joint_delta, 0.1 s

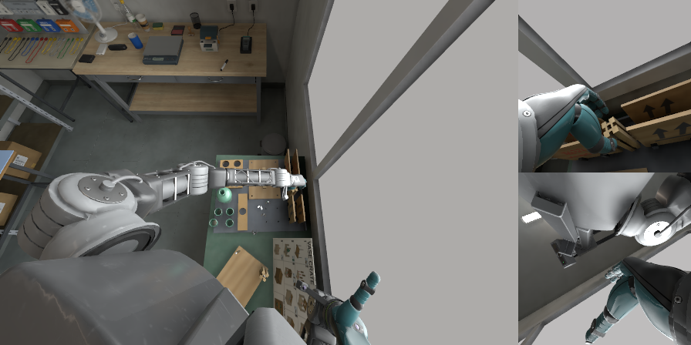R joints -37 16 -17 137 4 75 -5, 255 -161 776, 67 20 72, -68 -23 70, 96, tips 15 -12 123, 21 106 124, 4 106 125, -13 107 122. L joints 23 20 -55 66 21 -31 17, 521 88 183, 0 0 -100, -88 48 0, 51, tips 15 -14 124, 24 -80 126, 6 -80 125, -10 -40 66. Torso joints 745. Base. Head 45 69. Camera 200 39 1083, 26 26 -93, 71 -71 0

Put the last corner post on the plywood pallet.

Rt500500500i500500500m500500500r500500500 L511481485442522539474501t500500500i500500500m500500500r500500500 B500500500 E500500
